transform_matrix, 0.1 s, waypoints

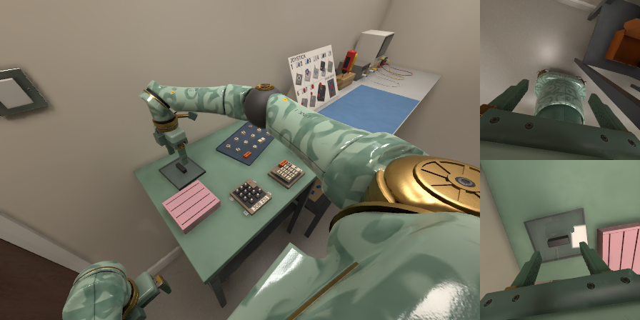R 614 -217 934, -1 0 -100, -100 -7 1, 70. L 341 73 781, 0 0 -100, 0 -100 0, 110. Base. Head -44 44. Camera 133 -57 1358, 52 -50 -70, -69 -72 0
right matrix: 0.073 -0.997 -0.009 0.614 -0.997 -0.073 -0.002 -0.217 0.002 0.009 -1.000 0.934; gripper: 0.070
left matrix: 1.000 0.000 -0.001 0.341 0.000 -1.000 0.001 0.073 -0.001 -0.001 -1.000 0.781; gripper: 0.110
base: 0.000 0.000 0.000
head: -0.767 0.769

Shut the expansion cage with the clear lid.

right matrix: 0.079 -0.997 0.000 0.616 -0.997 -0.079 0.000 -0.217 0.000 0.000 -1.000 0.915
left matrix: 1.000 0.000 0.000 0.341 0.000 -1.000 0.000 0.072 0.000 0.000 -1.000 0.781
head: -0.765 0.769
